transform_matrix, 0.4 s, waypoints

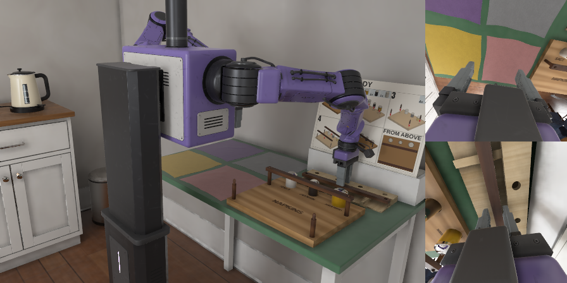R 603 -254 46, 0 0 -100, 100 5 0, 31. L 419 171 212, 0 0 -100, 1 -100 0, 94. Base. Camera -561 -871 567, 62 72 -29, 76 -65 1
right matrix: -0.049 0.999 0.001 0.603 0.999 0.049 0.001 -0.254 0.001 0.001 -1.000 0.046; gripper: 0.031
left matrix: 1.000 0.007 0.002 0.419 0.007 -1.000 -0.001 0.171 0.002 0.001 -1.000 0.212; gripper: 0.094
base: 0.000 0.000 0.000

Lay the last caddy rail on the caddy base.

right matrix: -0.048 0.999 0.002 0.603 0.999 0.048 0.001 -0.254 0.001 0.002 -1.000 0.028
left matrix: 1.000 0.007 0.003 0.418 0.007 -1.000 -0.001 0.171 0.003 0.001 -1.000 0.212
